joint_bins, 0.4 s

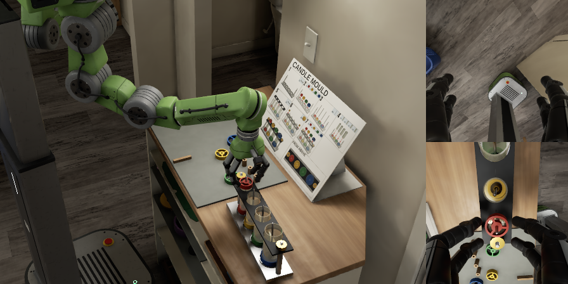R joints 50 -9 66 52 126 141 -90, 365 -530 150, 1 0 -100, -97 24 0, 44, tips 19 -30 147, 18 30 147, -18 30 146, -18 -30 146. L joints 45 -21 94 45 105 165 -173, 363 478 249, 0 0 -100, 61 -79 0, 126, tips 18 74 147, 18 -74 147, -18 -74 147, -18 74 147. Torso joints 835. Base. Camera -372 -1475 1200, 44 66 -61, 84 -55 0

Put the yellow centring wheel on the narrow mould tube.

93 82 149 159 118 140 133 88 128 128 128 128 128 128 128 128 128 128 128 128 128 128 128 128 128 128 128 255 128 128 128 128 128 128 128 128 128 128 128 128 128 128 128 128
